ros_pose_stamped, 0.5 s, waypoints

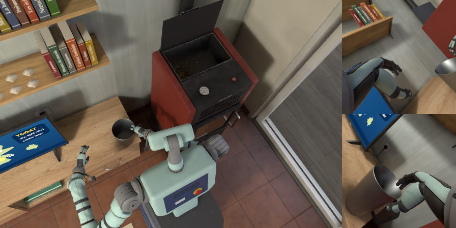R 496 32 196, 37 11 -92, 82 42 38, 50, tips 12 8 105, 20 71 105, 5 70 105. L 469 340 300, 54 -41 -74, -70 26 -66, 50, tips 12 -8 104, 20 -71 105, 5 -70 105. Camera -91 245 1810, 33 -27 -90, -48 -87 8
right_pose: {position: {x: 0.4964, y: 0.0317, z: 0.1956}, orientation: {x: 0.519, y: 0.832, z: 0.148, w: 0.130}}
right_gripper: {position: 0.0499}
right_thumb: {thumb_x: 0.0123, thumb_y: 0.0081, thumb_z: 0.1045}
right_index: {index_x: 0.0204, index_y: 0.0709, index_z: 0.1050}
right_middle: {middle_x: 0.0053, middle_y: 0.0703, middle_z: 0.1051}
left_pose: {position: {x: 0.4689, y: 0.3399, z: 0.3001}, orientation: {x: -0.502, y: 0.785, z: -0.342, w: 0.123}}
left_gripper: {position: 0.0499}
left_thumb: {thumb_x: 0.0122, thumb_y: -0.0080, thumb_z: 0.1043}
left_index: {index_x: 0.0199, index_y: -0.0706, index_z: 0.1055}
left_middle: {middle_x: 0.0051, middle_y: -0.0705, middle_z: 0.1054}

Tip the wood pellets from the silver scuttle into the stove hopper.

right_pose: {position: {x: 0.4625, y: -0.0031, z: 0.2393}, orientation: {x: 0.560, y: 0.770, z: 0.205, w: 0.225}}
right_gripper: {position: 0.0500}
right_thumb: {thumb_x: 0.0128, thumb_y: 0.0089, thumb_z: 0.1040}
right_index: {index_x: 0.0201, index_y: 0.0709, index_z: 0.1051}
right_middle: {middle_x: 0.0052, middle_y: 0.0704, middle_z: 0.1051}
left_pose: {position: {x: 0.4679, y: 0.3401, z: 0.3005}, orientation: {x: -0.500, y: 0.785, z: -0.343, w: 0.126}}
left_gripper: {position: 0.0494}
left_thumb: {thumb_x: 0.0123, thumb_y: -0.0087, thumb_z: 0.1041}
left_index: {index_x: 0.0200, index_y: -0.0707, index_z: 0.1052}
left_middle: {middle_x: 0.0055, middle_y: -0.0696, middle_z: 0.1053}
